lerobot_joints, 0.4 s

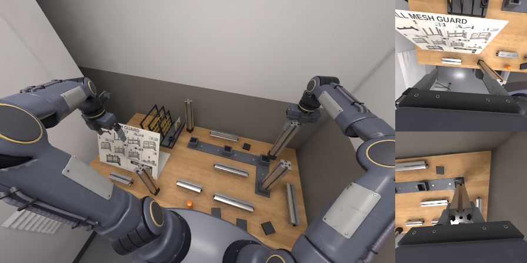R joints 10 48 26 51 -39 89 11, 616 -260 343, -1 0 -100, 1 -100 0, 40. L joints 38 2 -1 95 -16 71 -36, 308 497 369, 0 0 -100, 0 -100 0, 110. Torso joints 578. Base. Camera 48 25 840, 63 20 -75, 31 -95 0
{"right_j1.pos": 10.1, "right_j2.pos": 48.2, "right_j3.pos": 26.1, "right_j4.pos": 50.5, "right_j5.pos": -39.0, "right_j6.pos": 88.6, "right_j7.pos": 10.7, "right_grip.pos": 36, "left_j1.pos": 38.5, "left_j2.pos": 1.6, "left_j3.pos": -1.3, "left_j4.pos": 95.0, "left_j5.pos": -16.2, "left_j6.pos": 71.0, "left_j7.pos": -36.1, "left_grip.pos": 100, "t1.pos": 578.3, "forward.pos": 0.0, "left.pos": 0.0, "turn_left.pos": 0.0}

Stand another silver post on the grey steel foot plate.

{"right_j1.pos": 9.5, "right_j2.pos": 49.5, "right_j3.pos": 25.6, "right_j4.pos": 53.1, "right_j5.pos": -39.2, "right_j6.pos": 84.9, "right_j7.pos": 13.3, "right_grip.pos": 27, "left_j1.pos": 38.5, "left_j2.pos": 1.6, "left_j3.pos": -1.3, "left_j4.pos": 95.0, "left_j5.pos": -16.1, "left_j6.pos": 71.0, "left_j7.pos": -36.2, "left_grip.pos": 100, "t1.pos": 578.5, "forward.pos": 0.0, "left.pos": 0.0, "turn_left.pos": 0.0}
